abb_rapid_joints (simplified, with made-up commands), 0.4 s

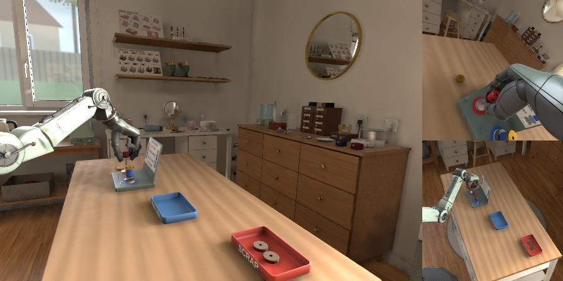R joints -68 36 82 -8 -82 12, 354 656 92, 0 0 -100, 58 81 0, 26, tips 20 34 148, 31 79 150, 8 78 149, -13 51 68. Torso joints 591. Base. Camera 698 -331 345, 0 98 -18, 100 0 2
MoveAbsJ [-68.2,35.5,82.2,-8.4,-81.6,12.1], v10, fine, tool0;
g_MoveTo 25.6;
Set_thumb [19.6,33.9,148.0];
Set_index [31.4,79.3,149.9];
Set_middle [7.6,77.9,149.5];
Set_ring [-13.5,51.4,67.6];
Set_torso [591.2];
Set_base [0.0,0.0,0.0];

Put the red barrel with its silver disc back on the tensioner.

MoveAbsJ [-68.1,35.0,82.1,-8.4,-81.0,12.1], v20, fine, tool0;
g_MoveTo 11.2;
Set_thumb [22.6,56.9,141.0];
Set_index [29.1,65.4,145.9];
Set_middle [7.6,67.9,145.5];
Set_ring [-13.4,51.5,67.6];
Set_base [0.1,0.0,0.0];
